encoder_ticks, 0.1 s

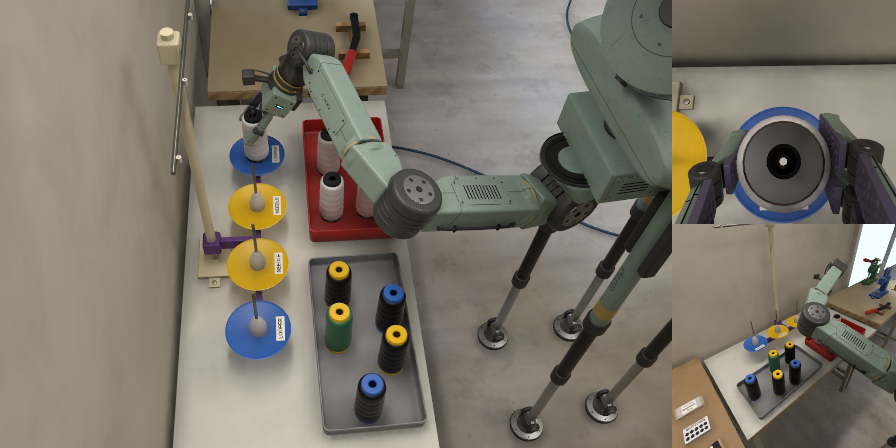R joints -16 108 80 90 101 88 -68, 800 -292 170, 51 -7 -86, -13 -99 0, 51. Torso joints 537. Camera 831 742 1249, -12 -57 -81, -98 18 2
1864,3277,2962,3075,3195,3044,1274,51,537

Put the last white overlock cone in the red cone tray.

1864,3277,2962,3076,3195,3044,1274,41,537
